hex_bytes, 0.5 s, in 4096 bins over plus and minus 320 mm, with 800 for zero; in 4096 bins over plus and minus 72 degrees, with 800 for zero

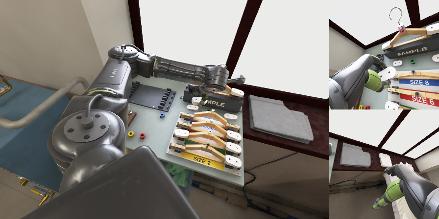R 517 241 153, 0 100 0, 81 0 59, 96, tips 15 -12 123, 21 106 124, 4 106 125, -13 107 122, -28 104 102. L 156 464 476, 0 100 1, 16 1 -99, 32, tips 15 -25 124, 23 -71 126, 7 -71 125, -10 -43 56, -22 -41 51. Base. Head 54 48. Camera 639, 0 74 67, 100 0 0

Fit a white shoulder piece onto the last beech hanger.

7FD800800800800800000800800800800800800800800800800800800800800800B3B9348207FC805A2FD48800800800800800800800800800800800800800800800800800800800800
